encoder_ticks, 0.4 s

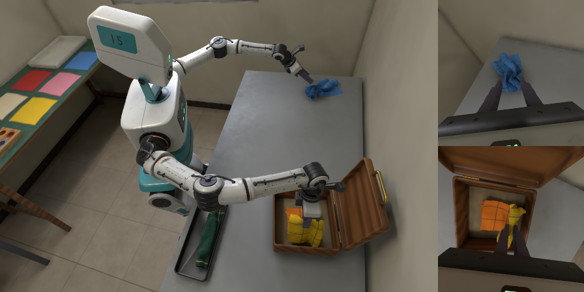R joints 111 44 -121 59 103 -87 20, 565 -447 133, -2 -13 -99, -16 -98 14, 12. L joints 93 35 -101 54 76 -49 35, 770 349 122, 64 9 -76, 13 -99 0, 49. Torso joints 311. Base. Camera 380 -800 1052, -9 63 -77, 99 -3 -15
3312,2552,674,2721,3225,1057,2275,12,3110,2445,900,2662,2907,1487,2448,49,311,0,0,2048

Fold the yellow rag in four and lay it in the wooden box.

3288,2510,666,2756,3195,1073,2352,7,3110,2446,900,2663,2907,1487,2449,49,311,0,0,2048
